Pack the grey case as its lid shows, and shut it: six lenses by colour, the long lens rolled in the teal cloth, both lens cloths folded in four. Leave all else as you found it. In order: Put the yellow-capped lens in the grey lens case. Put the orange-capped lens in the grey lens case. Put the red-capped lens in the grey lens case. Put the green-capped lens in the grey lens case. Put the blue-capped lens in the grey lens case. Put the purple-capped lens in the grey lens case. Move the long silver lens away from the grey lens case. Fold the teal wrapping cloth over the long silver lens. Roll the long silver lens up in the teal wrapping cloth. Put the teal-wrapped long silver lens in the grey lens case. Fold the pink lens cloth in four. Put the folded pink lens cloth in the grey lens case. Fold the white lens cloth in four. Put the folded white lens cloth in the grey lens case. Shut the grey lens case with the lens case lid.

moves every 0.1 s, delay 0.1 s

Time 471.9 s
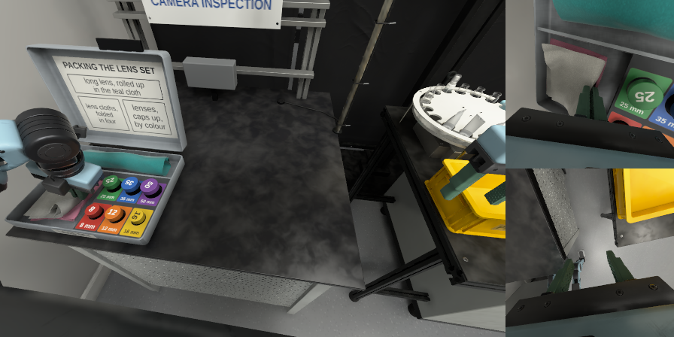C550 R588578300500600500599500487061e635532239 L391612320463593505592537488003e358544262 E508550

L499500500
L499500500500500500500
L499499500
L500498500
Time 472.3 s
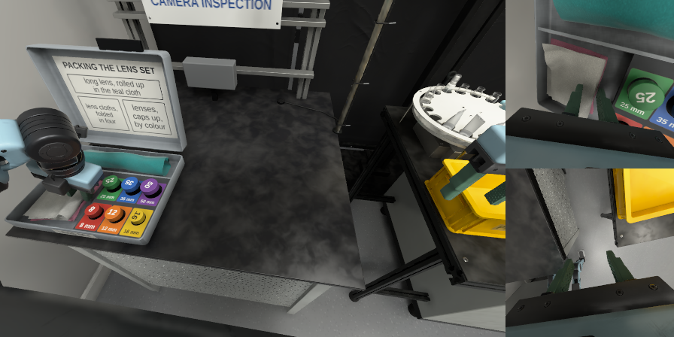C550 R588578300500600500599500487061e635532239 L390612319462593505592538488026e358544262 E508550

L500498500
hold
hold
L501497500500500499500
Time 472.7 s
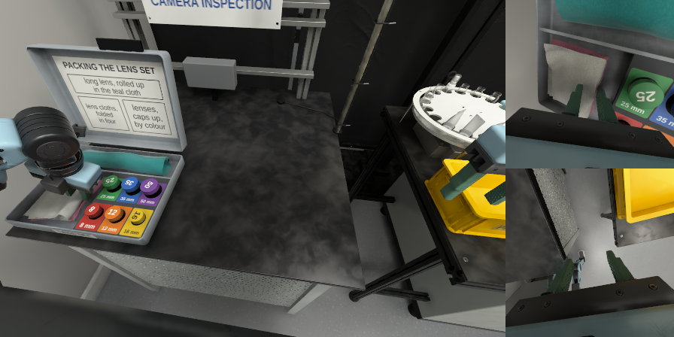C550 R588578300500600500599500487061e635532239 L390611320463593505592538488026e358544262 E508550

L502492499500500498500
L502488499499500496500
L501485500499500495500
L500484500499500494500
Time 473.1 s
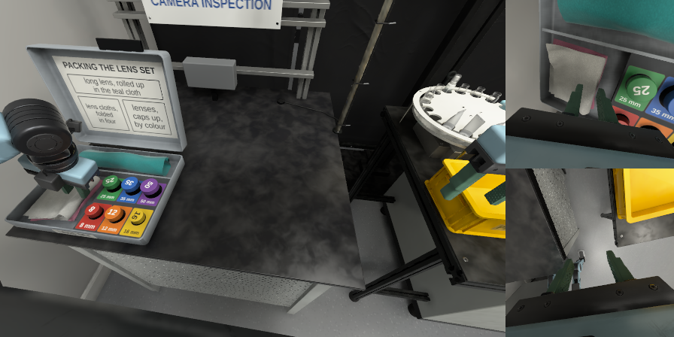C550 R588578300500600500599500487061e635532239 L391607319467594504594533488026e357543260 E508550

L500484500499500493500
L499484501499500493500
L497484502499500493500
L497484502499500492500
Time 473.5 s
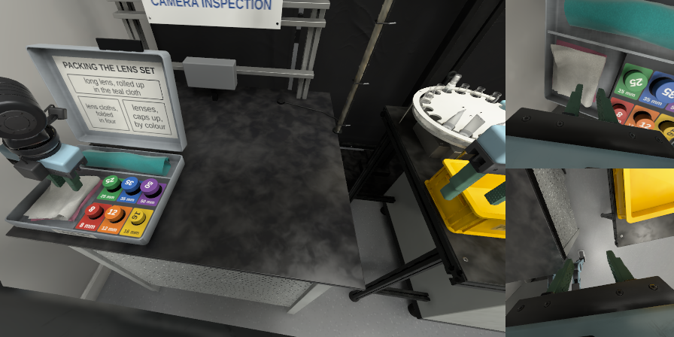C550 R588578300500600500599500487061e635532239 L390600320478597503597523487026e356542257 E508550

L497486501499500493500
L498490501499500495500
L499494501499500497500
L500497501500500498500
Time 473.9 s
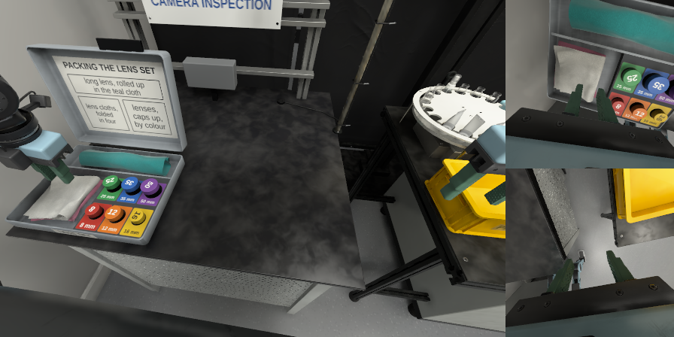C550 R588578300500600500599500487061e635532239 L390595320486599502598514487026e355542255 E508550

L500499500
hold
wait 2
E508497
E532487
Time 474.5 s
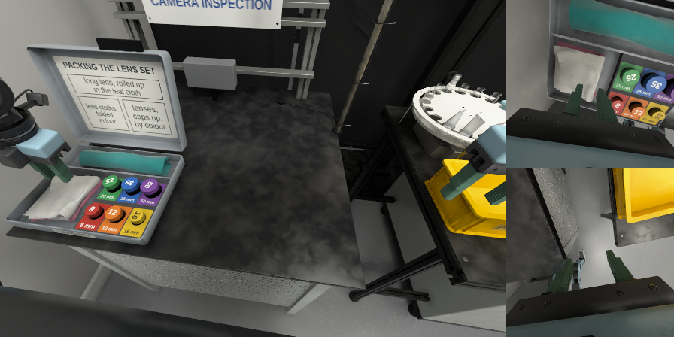C550 R589578300500600500599500487061e635532239 L390595320486599502598514487026e355542254 E508550

E563473
E588462
E595459
E579466
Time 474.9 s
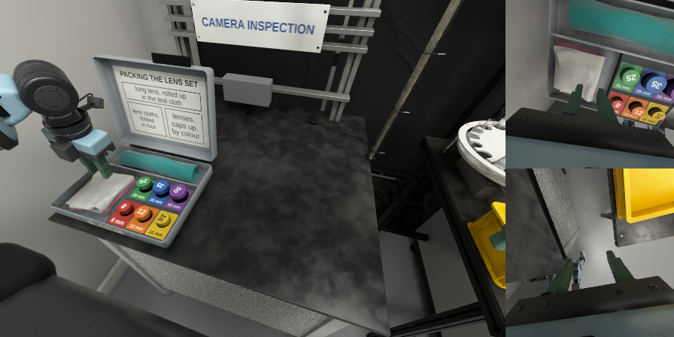C544 R603581273500600500592500462061e632534201 L417597344487599505591514462026e366544290 E523543

E549479
hold
hold
hold
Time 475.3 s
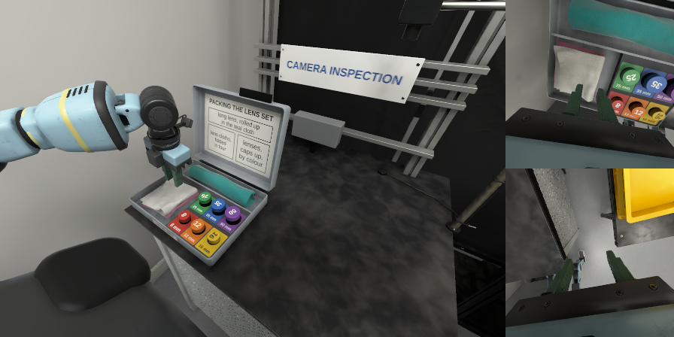C538 R610583248500600500582500442061e623536172 L444599358489599508581514443026e382546316 E536538

hold
hold
hold
L501495501499498500500
L502488501499495499503
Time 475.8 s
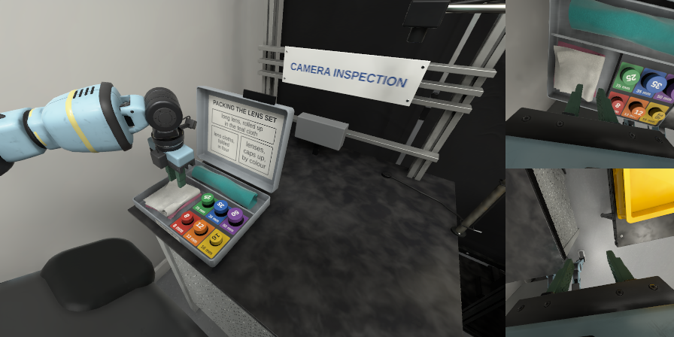C538 R610583247500600500582500442061e623536171 L444598359489599507581513443026e383546317 E536538

L505479502499490497500
L508472503498486496500
L511467504498485496500
L512466504498484495500
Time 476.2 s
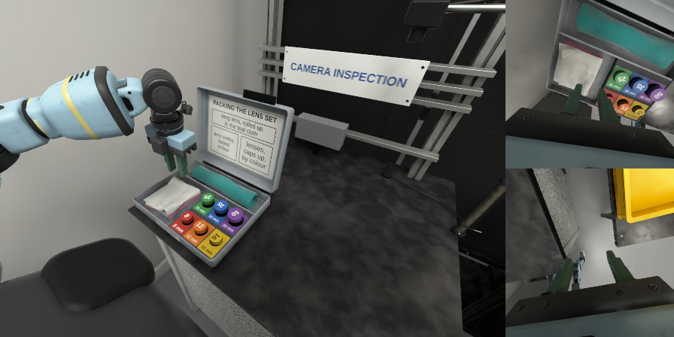C538 R610583247500600500582500442061e623536171 L448587360493600504591508459029e385543319 E536538

L512471504499484495500e509490505
L512476504501484495500e507490504
L513478504502484495500
L514479504502484494500
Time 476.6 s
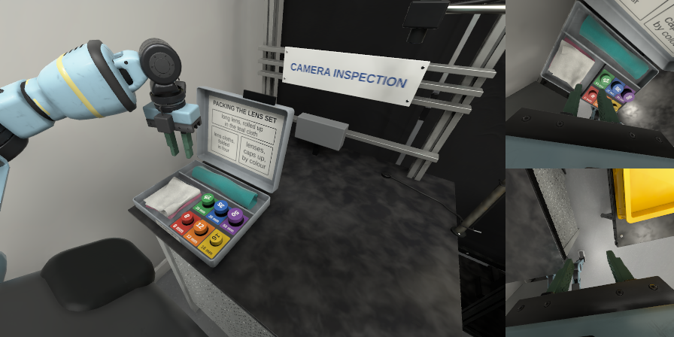C538 R610583247500600500582500442061e623536171 L453576362500600503598501482029e389540321 E536538

L515478505502484494500
L515478505502484495500
L515478504502484495500
L514478505502484494500
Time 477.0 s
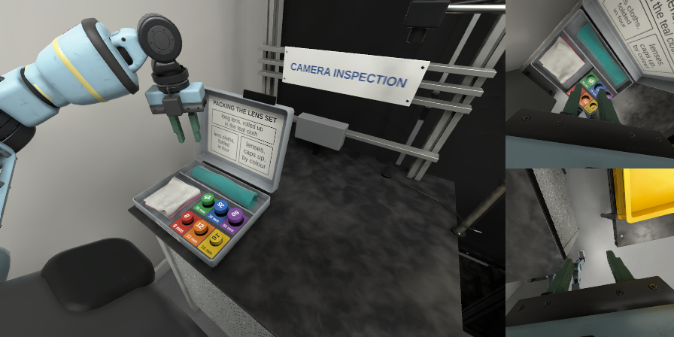C538 R610583247500600500582500442061e623536171 L460566364507600507600493506029e392537323 E536538

L514478506502484494500
L515479506502484495500
L517480508501483495500
L518481509500484495500e514487505
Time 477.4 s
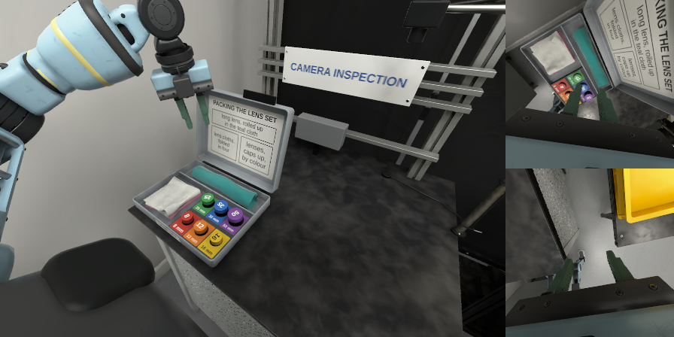C538 R610583247500600500582500442061e623536171 L466557367512598512594484530029e397534326 E536538

L519483511499484495500
L519483513499484495500
L520484514499484495500
L521485514499483495500
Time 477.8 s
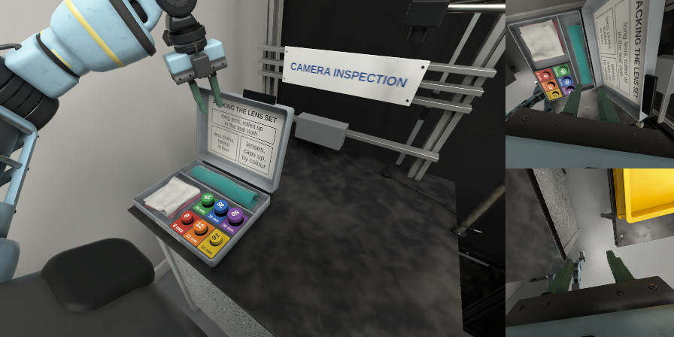C538 R610582247500600500582500442061e623536171 L474549372516598514583479552029e405528328 E536538

L521487515498483495500
L520488515498484495500
L521490517498486497500
L522492520497489498500
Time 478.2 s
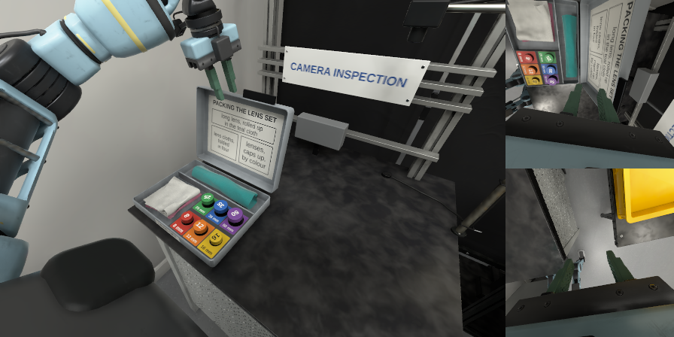C538 R610582247500600500582500442061e623536171 L483544379519597515566476571029e416524331 E536538

L523496522496492500500
L522499523496494501500
L519501520497496502500
L514501516498497502500
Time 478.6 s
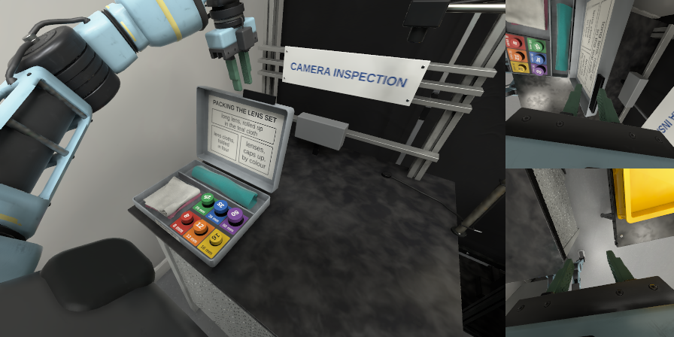C538 R610583247500600500582500442061e623536171 L492543388517598511559481579029e433521333 E536538

L509501510499498501500
L505501506
L502500503500499500500
hold
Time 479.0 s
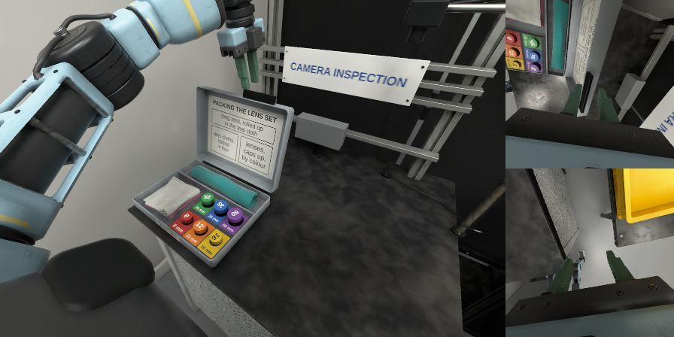C538 R610583247500600500582500442061e623536171 L495543391516598510557483580029e440520333 E536538

hold
hold
L500502501499500501500
L500505501497500502497
L501508500496501503500
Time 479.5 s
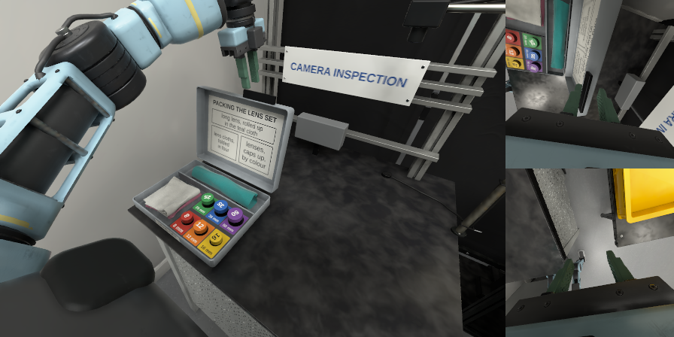C538 R610582247500600500582500442061e623536171 L495544392515599509557485581029e442520333 E536538

L501510500495501504497
L500511500495500504500
L500511499495500504500
L500510498496500503500
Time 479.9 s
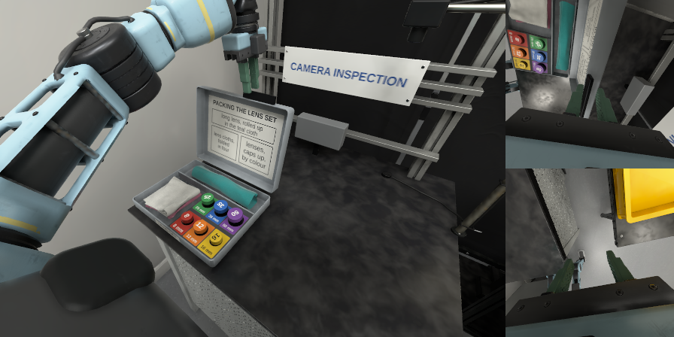C538 R610583247500600500582500442061e623536171 L495548392510600501558493581024e448521333 E536538

L500508499497500502500
L499505499
L499503499499500501500
L500502500
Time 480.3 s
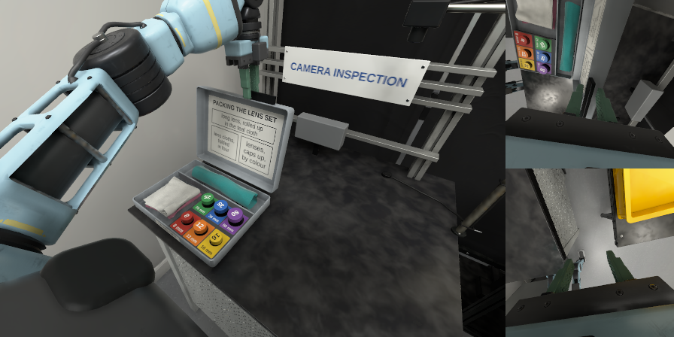C538 R610583247500600500582500442061e623536171 L495551391507600497558498581024e450522333 E536538

hold
hold
hold
L499500500500500500497
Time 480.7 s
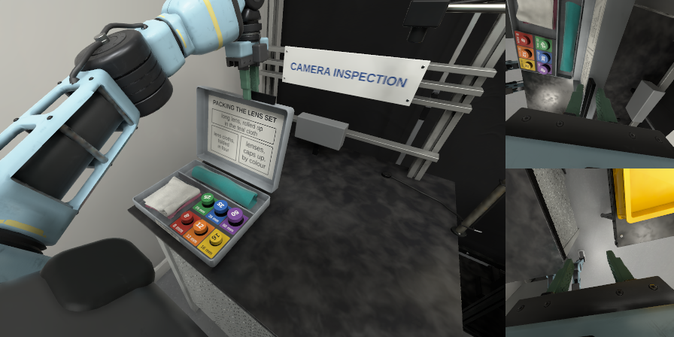C538 R610583247500600500582500442061e623536171 L495551391506600497558499581024e450522333 E536538

hold
L500500500500500500497
hold
L500500500500500500497
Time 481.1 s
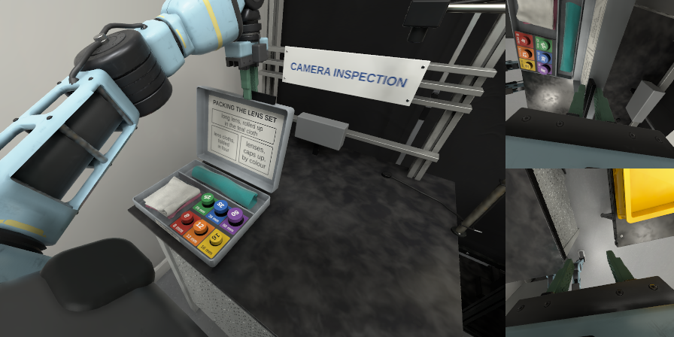C538 R610583247500600500582500442061e623536171 L495551391506600497558499581018e450522333 E536538

L500500500
L500500500500500500497
hold
L500500500500500500497
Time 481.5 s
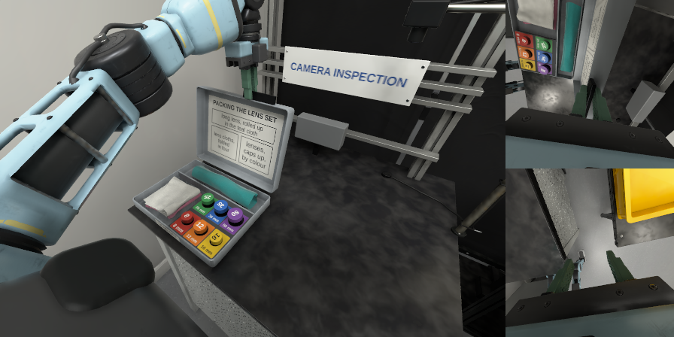C538 R610583247500600500582500442061e623536171 L495551391506600497558499581012e450522333 E536538

hold
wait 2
L499499498
L497499495501500498500e481498503
L494498491501501496500
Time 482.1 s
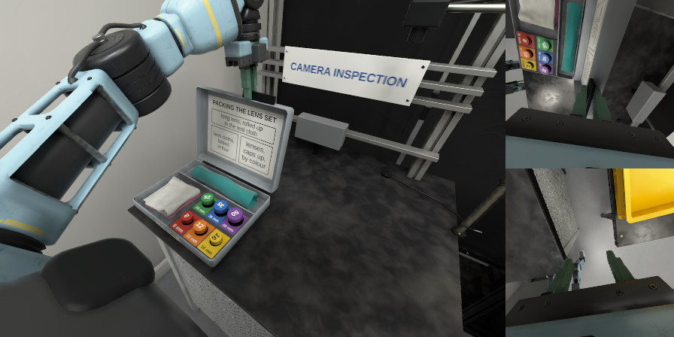C538 R610583247500600500582500442061e623536171 L494551390507600497558499582012e447522333 E536538

L490497486501501495500
L487496481501500493496
L483496477501500492508
L482497474501501491500
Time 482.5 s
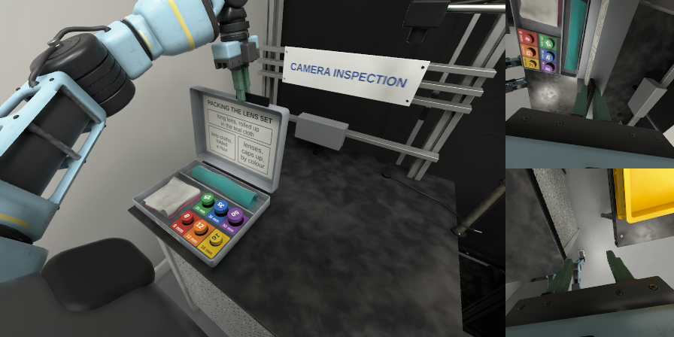C538 R610583247500600500582500442061e623536171 L489550382515599498558492581010e428525334 E536538

L481499474501501491500
L482500475502501490508
L482501477503502490500
L483503478504502489508e457512486
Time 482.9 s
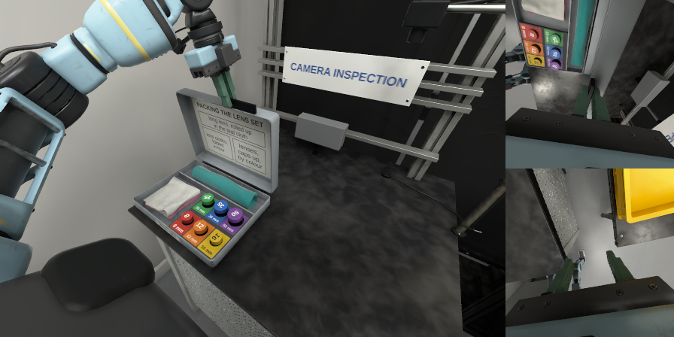C538 R610583247500600500582500442061e623536171 L482550371530596502558481580009e408531330 E536538

L483503479505501489500e458511483
L484504480505502489500
L484505480505502489500
L484507480505502489500
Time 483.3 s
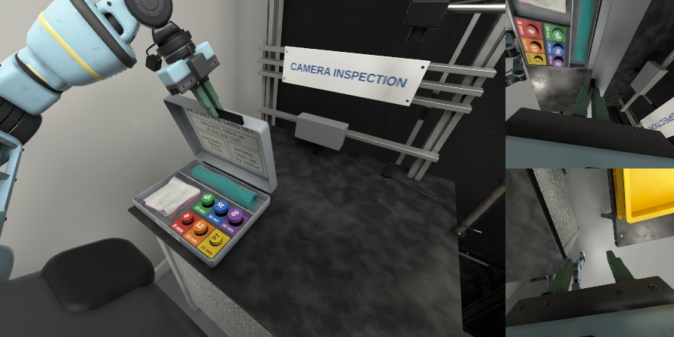C538 R610583247500600500582500442061e623536171 L475552362545589507555466577008e390537322 E536538

L484508480506503489500
L484509481506503489500
L484510482506503490500
L484511482506503490500
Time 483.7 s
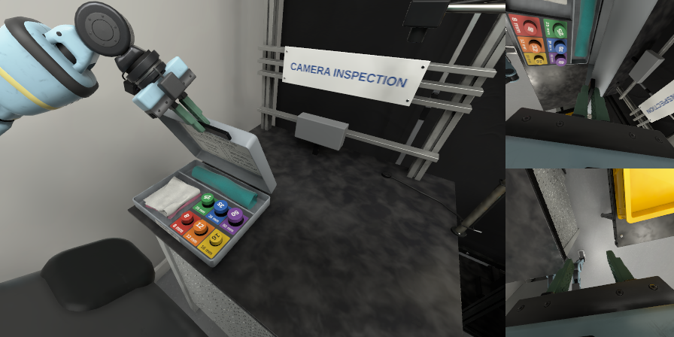C538 R610583247500600500582500442061e623536171 L469557353559580512551451571008e375544309 E536538

L485512483507503490500
R499500500 L485513483507503491500
L485514484507502491500
Re500499500 L486515485508502491500e479515460
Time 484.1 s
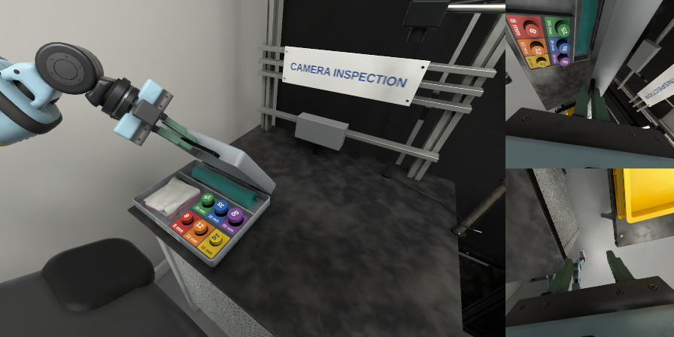C538 R610583247500600500582500442061e623536171 L463563345570569518545437563008e364549293 E536538

L486516485508503491500
L487517486508503491500
L487519486508503491500
L487520487508503492500
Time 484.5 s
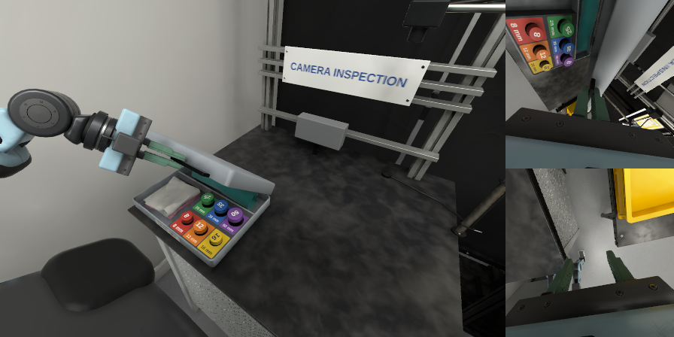C538 R610583247500600500582500442061e623535171 L458570338580556522538425553008e357555276 E536538

L488520488508503492500e495522464
L489522489509502492500e498524465
L489523489509502492500e500526464
L489525490509502493500
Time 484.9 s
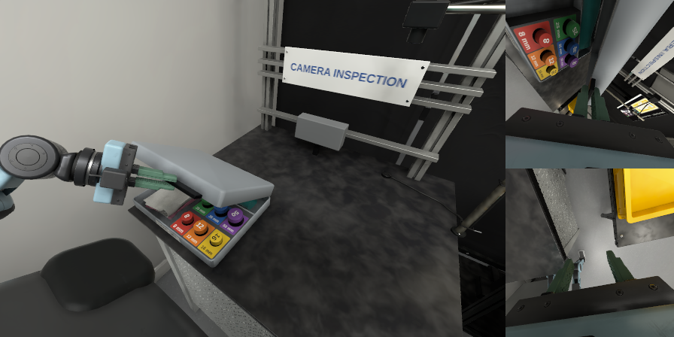C538 R610583247500600500582500442061e623536171 L454579333587542525530414542008e356565260 E536538

L489526491510502493500
L490528491510501493500e507523468
L491528492510500493500e508518472
L492528494509500494500e508517477
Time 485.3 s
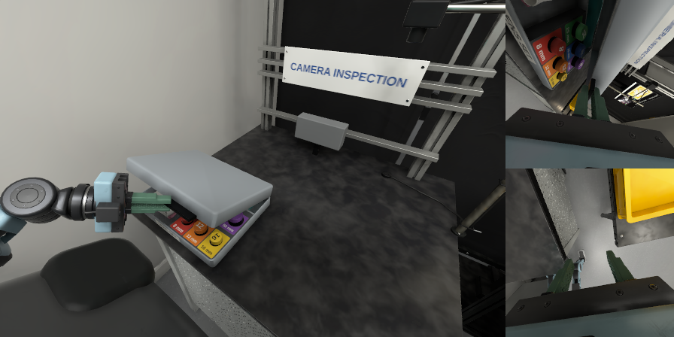C538 R610583247500600500582500442061e623536171 L451591328592528528520406528008e360576247 E536538

L493527495508500494500e509517481
L494524497507500495500e508515486
L495521498506500496500e507512490
L495518499505500497500e505509494
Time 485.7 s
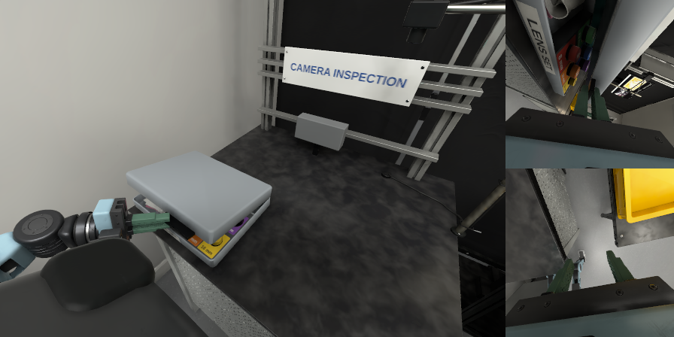C538 R610583247500600500582500442061e623536171 L449600326594517530512402517008e363583240 E536538

L496515500504500498500e504507496
L496511500502499498500e503505496
L499499498501500500500 B500500500
hold
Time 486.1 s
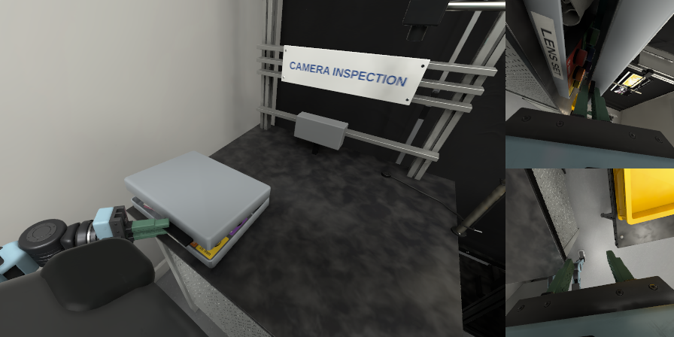C538 R610583247500600500582500442061e622535171 L448603325594515530511402514008e363584239 E536538

hold
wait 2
L498499498
Le497495502
hold
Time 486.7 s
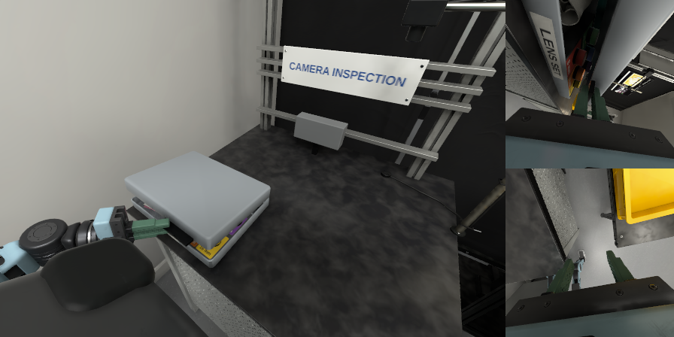C538 R610583247500600500582500442061e622536171 L448603325594515530511402514008e363583239 E536538

L498500499
Le495490504
Le490479509
Le488474512
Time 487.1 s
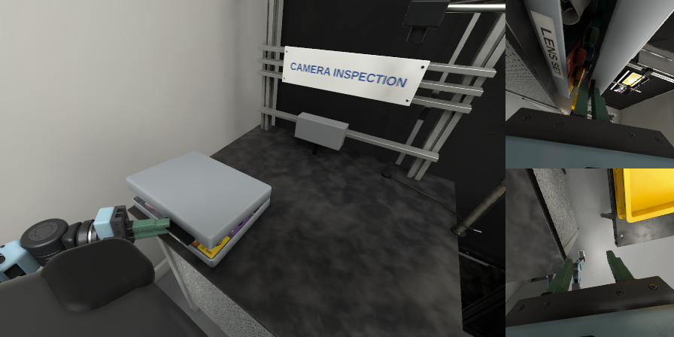C538 R610583247500600500582500442061e622535171 L449603325594514530511401514008e361579242 E536538

L499500500e490476513
Le491476514
Le492477513
hold
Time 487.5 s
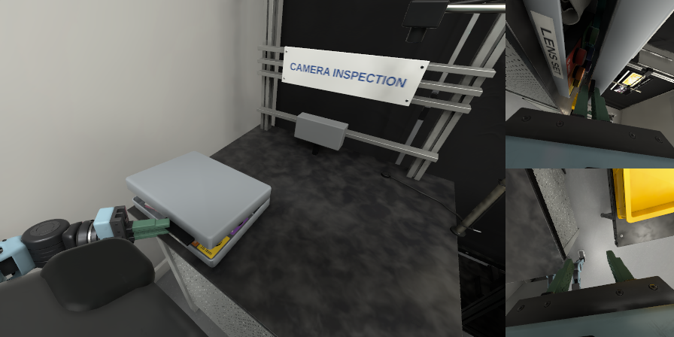C538 R610583247500600500582500442061e623535171 L449603325594514530511402514008e357569248 E536538

hold
hold
L499502500499500501500
L498504499498499502500e500498499
L497506498497499502500e500499496
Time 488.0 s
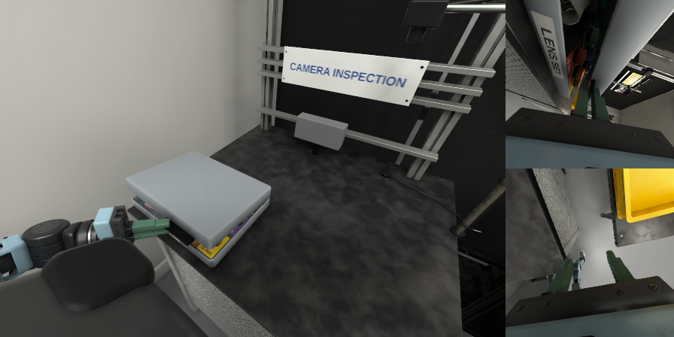C538 R610583247500600500582500442061e623535171 L449603325594515529511402515008e357568248 E536538

L496508498496499503500e500500495
L496509497496499503500e499497497
L496509497497499502508
L496509497498499502500
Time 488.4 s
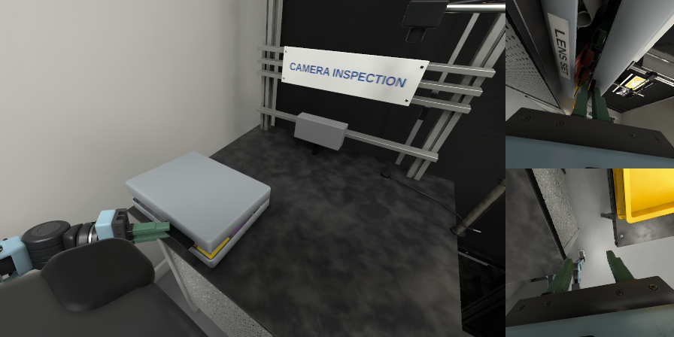C538 R610583247500600500582500442061e622535171 L448606325594519530514403519010e357568248 E536538

L496509497498500502508
L496507497
L496505497499500501508e501502496
Le501501496
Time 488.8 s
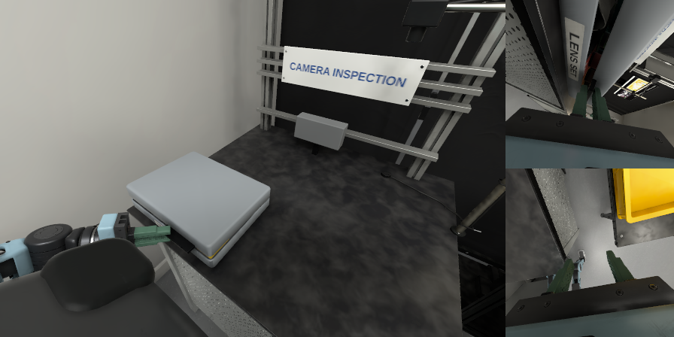C538 R610583247500600500582500442061e622535171 L448609324593521529515403521011e357569248 E536538

hold
hold
hold
L497501498499500501500
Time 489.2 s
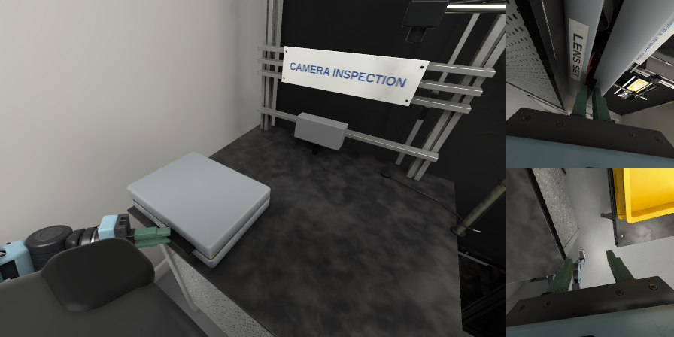C538 R610583247500600500582500442061e622535171 L448610324593521530515403521011e357569248 E536538

L497502499
L497503499499500501500
L497504499
L498504499499499501500
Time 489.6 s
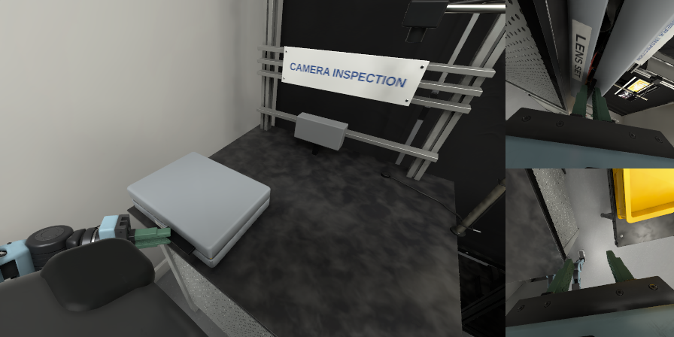C538 R610583247500600500582500442061e622536171 L447611324593522529516404522011e357569248 E536538

L498504499
L498504499498500501508
L498504499
L498503500499500501500
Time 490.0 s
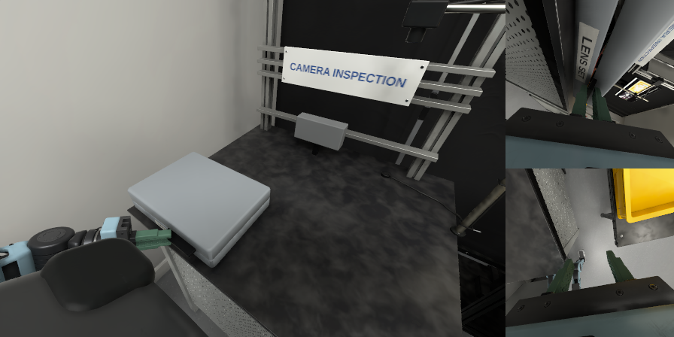C538 R610583247500600500582500442061e622535171 L447613324593523529517404523012e357569249 E536538

L498503500499500501500
L498504500
L498504500499499501500
L498506500498499502500
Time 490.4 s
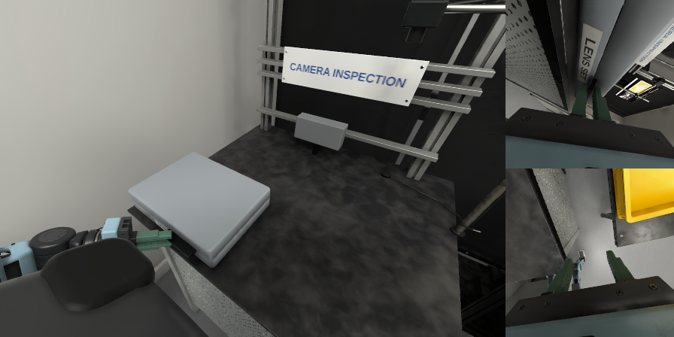C538 R610583247500600500582500442061e623536171 L447613324593523529517404524012e357569249 E536538

L498507500
L499500500500500500500
L499501500499500501500
L499501500499500501500
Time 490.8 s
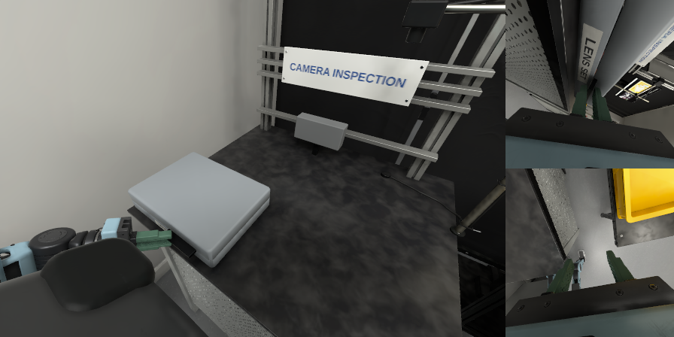C538 R610583247500600500582500442061e623536171 L447613324593524529517404524012e357569249 E536538

L499501500499500500508
hold
hold
L498500500499499501510
hold
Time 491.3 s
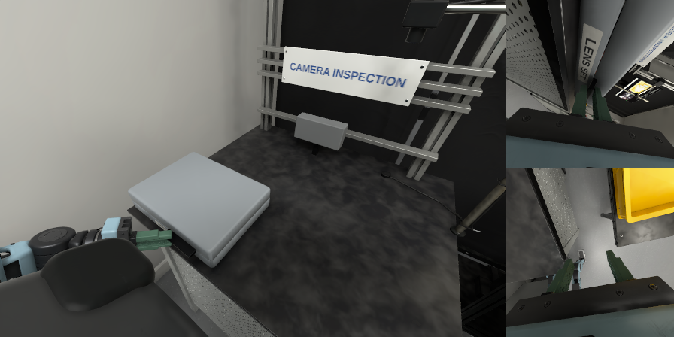C538 R610583247500600500582500442061e623536171 L447613324593524529517405525022e357568249 E536538

L499499499
L497499499
L493499498
L490498497
